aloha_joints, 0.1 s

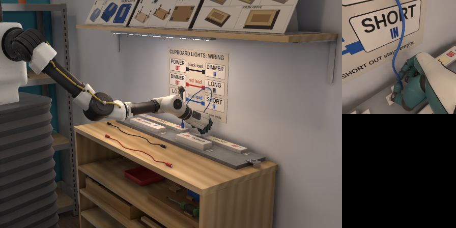R joints 29 31 56 15 -36 71, 617 -550 62, 62 27 -74, 40 -92 0, 2, tips 18 31 106, 19 53 108, 6 43 74, -10 40 66, -22 39 59. Torso joints 438. Base. Camera -927 -1509 568, 78 57 -24, 59 -81 0
[0.508, 0.535, 0.985, 0.256, -0.632, 1.231, 0.02, 0.018, 0.031, 0.106, 0.019, 0.053, 0.108, 0.006, 0.043, 0.074, -0.010, 0.040, 0.066, -0.022, 0.039, 0.059, 0.438, 0.000, 0.000, 0.000]

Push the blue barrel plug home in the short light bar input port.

[0.512, 0.529, 0.955, 0.258, -0.606, 1.222, 0.00, 0.018, 0.039, 0.103, 0.019, 0.049, 0.104, 0.006, 0.043, 0.071, -0.010, 0.040, 0.063, -0.021, 0.039, 0.056, 0.438, 0.000, 0.000, 0.000]
